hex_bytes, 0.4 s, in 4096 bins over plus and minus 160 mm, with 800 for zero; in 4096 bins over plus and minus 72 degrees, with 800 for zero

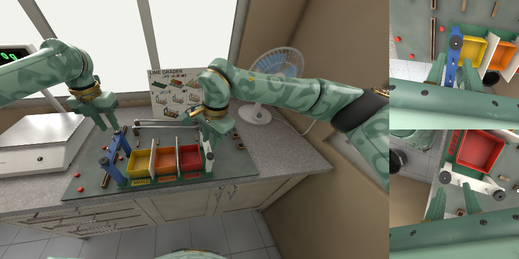R 52 332 284, 0 100 0, -64 0 77, 31. L -294 306 330, 1 100 0, 100 -1 6, 31. Base. Camera 533, 0 70 72, 100 0 0

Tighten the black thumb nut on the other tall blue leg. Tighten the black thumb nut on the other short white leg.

76A8CA80D8047FD372B776F78067FC808801355B75800800800
